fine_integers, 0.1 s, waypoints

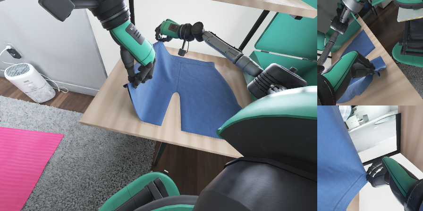R 679 -490 96, 67 -11 -74, 61 64 46, 0, tips 17 44 122, 21 59 126, 5 58 125, -13 52 122, -28 55 109. L 381 -195 176, 12 14 -98, 69 70 18, 0, tips 13 -43 125, 24 -53 127, 3 -55 126, -13 -48 122, -28 -49 109. Base. Head -34 42. Camera 148 -98 417, 44 -38 -82, -54 -84 9
67900,-48955,9550,10622,21725,2661,0,1718,4378,12164,2144,5866,12554,452,5753,12526,-1265,5223,12169,-2804,5456,10913,38068,-19511,17592,11568,28495,2683,0,1330,-4294,12539,2437,-5306,12654,281,-5493,12632,-1304,-4818,12245,-2797,-4945,10926,0,0,0,-5917,7402

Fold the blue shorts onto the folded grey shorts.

68003,-48789,9965,10603,21827,2622,0,1682,4896,11989,2031,4963,12246,465,5393,12363,-1266,5302,12170,-2796,5547,10915,37892,-19403,17797,11572,28501,2606,0,1934,-7840,10932,1886,-3351,11781,438,-4368,12067,-1274,-4767,12186,-2786,-5011,10925,-5,10,5,-5797,7398
